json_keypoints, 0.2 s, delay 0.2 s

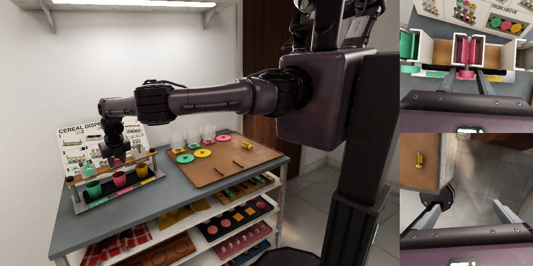R 361 -468 1210, 0 0 -100, 7 -100 0, 110. L 619 519 953, 42 -2 -91, -4 -100 0, 43. Base. Camera -214 698 1355, 74 -57 -36, -63 -77 -8
{"right": {"points": [361.0, -468.1, 1330.3, 356.8, -403.3, 1210.3, 365.6, -533.0, 1210.3]}, "left": {"points": [568.1, 521.7, 1062.1, 617.6, 488.1, 953.5, 619.9, 550.7, 953.3]}, "base": [0.0, 0.0, 0.000]}

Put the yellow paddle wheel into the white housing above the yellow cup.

{"right": {"points": [361.2, -468.2, 1330.2, 356.9, -403.4, 1210.2, 365.7, -533.1, 1210.2]}, "left": {"points": [568.2, 521.9, 1068.8, 617.8, 488.3, 960.2, 620.2, 551.2, 960.0]}, "base": [0.0, 0.1, 0.001]}
